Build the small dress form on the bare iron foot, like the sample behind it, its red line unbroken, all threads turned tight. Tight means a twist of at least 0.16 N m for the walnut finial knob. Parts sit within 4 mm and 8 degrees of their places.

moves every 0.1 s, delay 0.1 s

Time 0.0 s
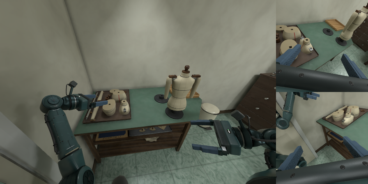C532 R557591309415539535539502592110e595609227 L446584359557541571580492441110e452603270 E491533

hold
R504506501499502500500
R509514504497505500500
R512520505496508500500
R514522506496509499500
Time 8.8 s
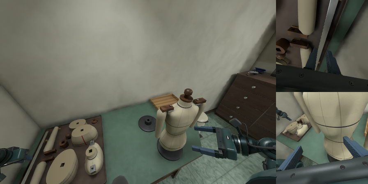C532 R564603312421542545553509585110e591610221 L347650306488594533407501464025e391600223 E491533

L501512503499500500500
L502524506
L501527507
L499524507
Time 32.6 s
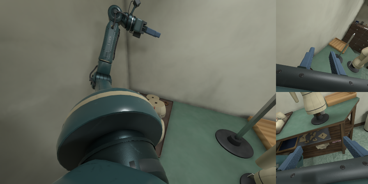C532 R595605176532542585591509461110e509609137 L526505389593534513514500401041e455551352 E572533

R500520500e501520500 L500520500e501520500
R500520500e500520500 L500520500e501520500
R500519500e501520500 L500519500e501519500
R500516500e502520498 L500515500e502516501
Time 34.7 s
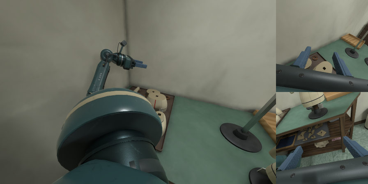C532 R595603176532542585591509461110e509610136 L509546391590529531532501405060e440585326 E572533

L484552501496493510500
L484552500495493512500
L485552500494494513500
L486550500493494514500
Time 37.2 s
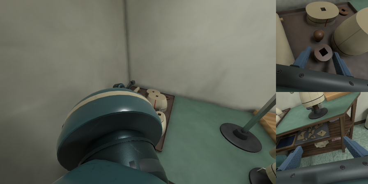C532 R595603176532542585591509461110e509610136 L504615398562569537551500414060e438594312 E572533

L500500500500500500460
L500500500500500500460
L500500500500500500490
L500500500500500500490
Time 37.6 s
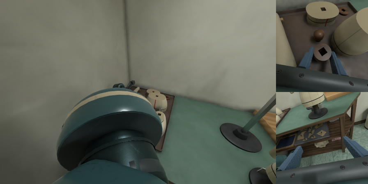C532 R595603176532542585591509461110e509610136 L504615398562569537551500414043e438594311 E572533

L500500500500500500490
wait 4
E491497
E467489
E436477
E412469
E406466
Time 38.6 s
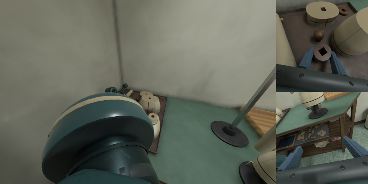C530 R601604187522542588596509472110e520611138 L483616396557569544561500421043e428595303 E565531

E422472
E452483
hold
hold
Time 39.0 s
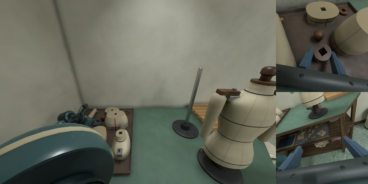C523 R608607223491542590599509506110e549614149 L425619379539569561585500447043e406598273 E545523

hold
hold
hold
hold
L500488500
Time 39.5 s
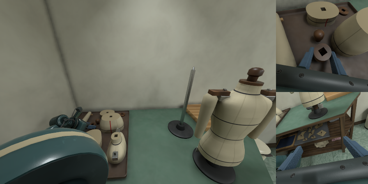C522 R608607226488542590599509509110e551614150 L421619377537569562586500449043e404599270 E544523

L500475501500501500500
L502465507500503499500
L504460514500505497500
L508464523500509494500
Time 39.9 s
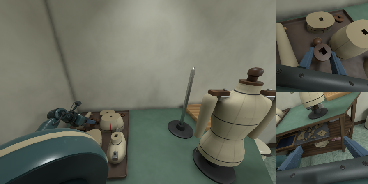C522 R608607226488542590599509509110e551614151 L422607379540569561584499446043e402595273 E544523

L513471531500513492500
L518478537500514491500
L523482539500514491500
L528483539500514492500
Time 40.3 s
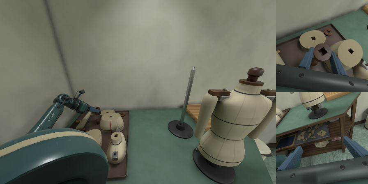C522 R608607226488542590599509509110e551614150 L428595393559563551572489431043e400587292 E544523

L532483538500512493500
L536483534500509494500
L538482530500508495500
L539481524500506497500
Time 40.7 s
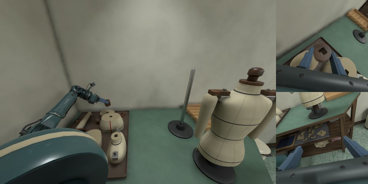C522 R608607226488542590599509509110e551614150 L443588409573556539557482420043e405574313 E544523

L538480518500504498500
L538481512500503498500e510477518
L537481508500502499500e509482513
L537480505e510488513
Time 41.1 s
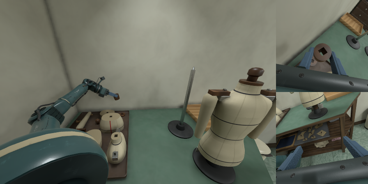C522 R608607226488542590599509509110e551614150 L459579417577554534551480416043e410562324 E544523

L538478503500501500500e513496512
L540475500
L543472497
L544470494500500501500
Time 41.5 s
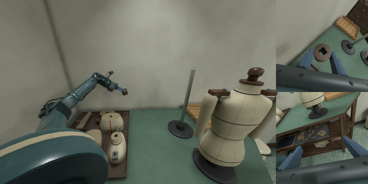C522 R608607226488542590599509509110e551614150 L476568418577554533550480416043e416559329 E544523

L543469493500499501500
L541468490500498501500
L540468488500498502500
L539469487501498502500
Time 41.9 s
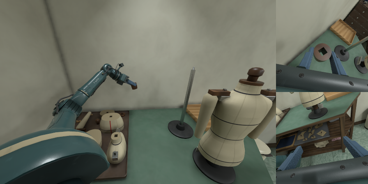C522 R608607226488542590599509509110e551614150 L495555414575556534552481417043e424559334 E544523

L539469486501497502500
L538469484500496502500
L537468483500496503500
L536468482501496503500
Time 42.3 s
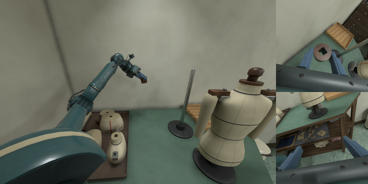C522 R608607226488542590599509509110e551614150 L512541407571559538557484419043e435556340 E544523

L535469481501495503500
L535469480500494504500
L535469480500494505500
L534469479501493505500
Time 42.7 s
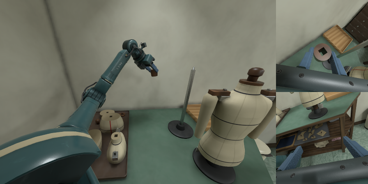C522 R608607226488542590599509509110e551614150 L528527399564563544564488424043e450549345 E544523

L532469479501492505500
L531469478501491506500
L530470478502491507500
L525475481502492506500
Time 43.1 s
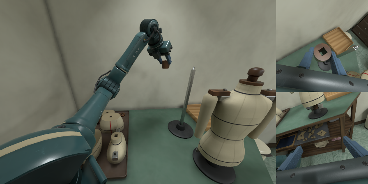C522 R608607226488542590599509509110e551614150 L542513389551568553574496433043e468536345 E544523

L519482486501494504500
R500500500 L511491492
L503497497500499500500
hold
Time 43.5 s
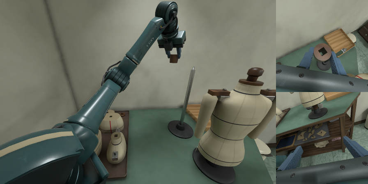C522 R608607226488542590599509509110e551614151 L549506384544569557579501439043e479526341 E544523

hold
L517502497500501500500
L535503495
L545503493500501501500
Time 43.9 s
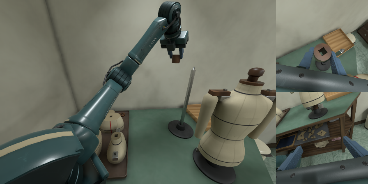C522 R608607226488542590599509509110e551614150 L554507383544570557579500438043e481526340 E544523

L544503492
L538503493500501500500
L529503495
L518506496
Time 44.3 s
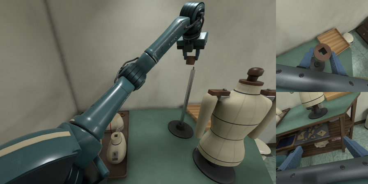C522 R608607226488542590599509509110e551614150 L572508380544570556578501438043e495522334 E544523

L509511498
L504514500
L501514500
L499513500
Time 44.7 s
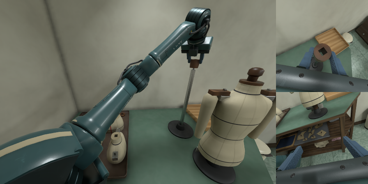C522 R608607226488542590599509509110e551614150 L576513380544570556578501437043e498523333 E544523

L499512500499501500500
L500508500
L500502500500500500500
hold
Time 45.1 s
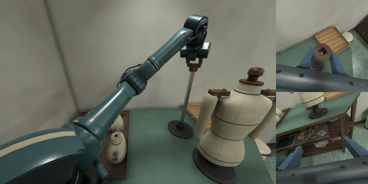C522 R608607226488542590599509509110e551614150 L576517380545570555578500437043e496527335 E544523

hold
L500515500500499500500e499515504
L500531501500498500500e494524509
L500541502500498500500e491527511
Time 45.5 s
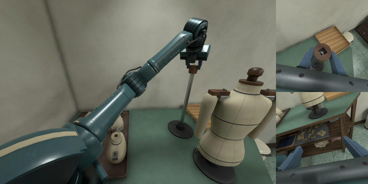C522 R608607226488542590599509509110e551614151 L576522380544570556578500438043e496530336 E544523

L499542500e490528510
L500543500500499500500e491530507
L500543500
L500542500
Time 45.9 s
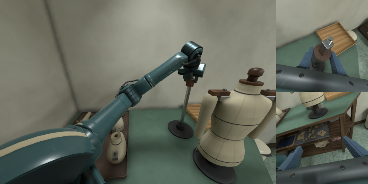C522 R608607226488542590599509509110e551614150 L576541380543570557580500439043e491542340 E544523

L500541500
L500543500
L500543500
L500543500
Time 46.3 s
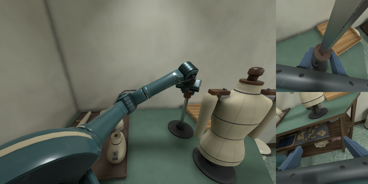C522 R608607226488542590599509509110e551614150 L576560380543570557580500440043e486554342 E544523

L500542500
L500542500
L499543500
L500543500
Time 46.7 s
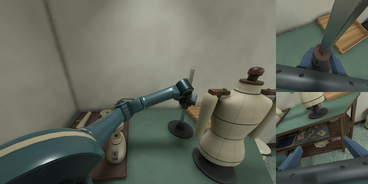C522 R608607226488542590599509509110e551614150 L576579380543570557580500440043e482564341 E544523

L500542500
L500542500
L499541500
L499536500
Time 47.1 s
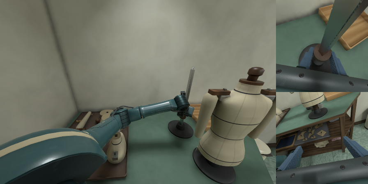C522 R608607226488542590599509509110e551614150 L576598380543570557580500440043e479572340 E544523

L499528500
L500519500
L500513500
L500507500
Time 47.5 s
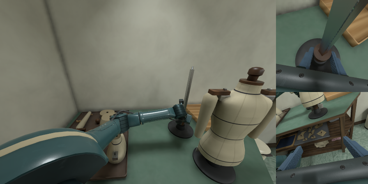C522 R608607226488542590599509509110e551614150 L576609380543570557580500440043e478578338 E544523

hold
hold
L500501500500500501515
hold
hold
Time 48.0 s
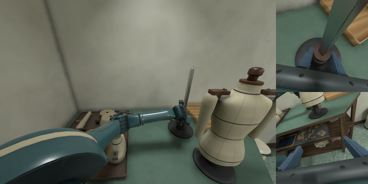C522 R608607226488542590599509509110e551614150 L576610380543570557580500440046e478579337 E544523

L500499500
hold
hold
L493489491
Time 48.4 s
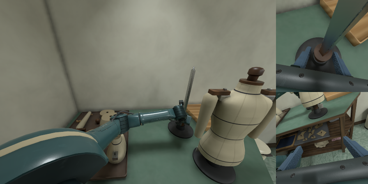C522 R608607226488542590599509509110e551614150 L576610380542571557580501440058e478578337 E544523

L487478483
L484475481499501500500
L483479485498502500500
L479488498496507500500
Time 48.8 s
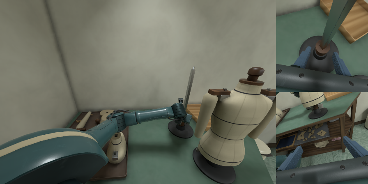C522 R608607226488542590599509509110e551614150 L571603374543571556579500439058e474577339 E544523

L475496510492512500540
L469500517491515500540
L463500520491516500540
L458499521492515499540
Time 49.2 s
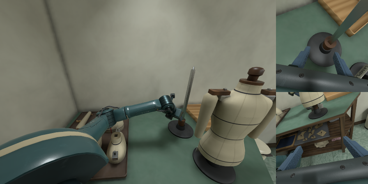C522 R608607226488542590599509509110e551614150 L560599376551575542568494427068e459573341 E544523

L455499521493513499534
L453499519495512499500
L452499517496511499500
L451498516496510500500
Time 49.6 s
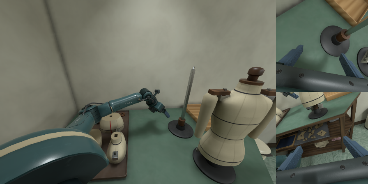C522 R608607226488542590599509509110e551614150 L540599385559578522552485416104e442569340 E544523

L450498515497510500500
L449499512498509499500
L449498510498508499500
L449497508499507499500
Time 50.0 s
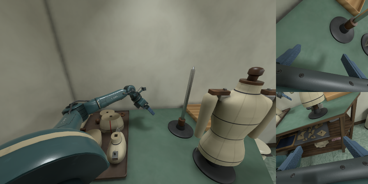C522 R608607226488542590599509509110e551614150 L518598392562578510539480410110e428564336 E544523

L448497506500507499500
L447497503501507499500
L447497501501507498500
L448496498501506498500
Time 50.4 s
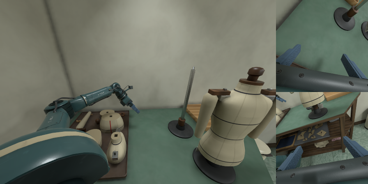C522 R608607226488542590599509509110e551614150 L494597394564576503529479407110e417557330 E544523

L448496496502505498500
L448496493503505497500
L449495490504505496500
L450494487505504496500
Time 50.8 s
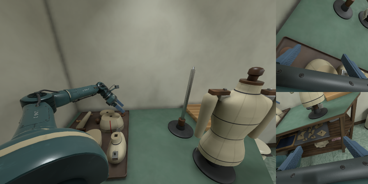C522 R608607226488542590599509509110e551614150 L471595393568574500520481404110e408544323 E544523

L451494484506503495500
L454494481508503494500
L458494479510503493500
L466495480509502494500
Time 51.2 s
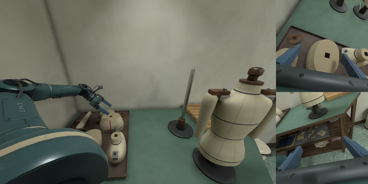C522 R608607226488542590599509509110e551614150 L449592386573568504515490402110e402530313 E544523

L476498483507501495500
L487500491504500497500
hold
L500500500
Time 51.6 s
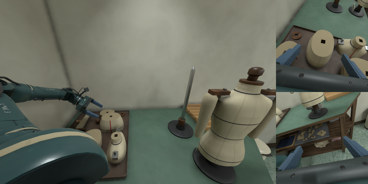C522 R608607226488542590599509509110e551614151 L438591379578561511513500401110e398526305 E544523

hold
L502501500
L510507501
L519514503
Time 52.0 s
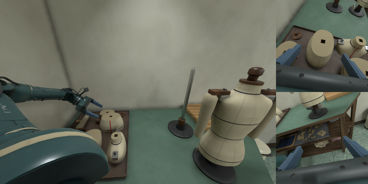C522 R608607226488542590599509509110e551614150 L438591379578561511513500401110e398526305 E544523

L524518503
L526520503
L522518503
L518514502
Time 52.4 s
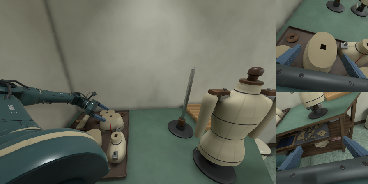C522 R608607226488542590599509509110e551614150 L449599380578561510513500401110e399529308 E544523

L514510501
L510508501
L505505501
hold
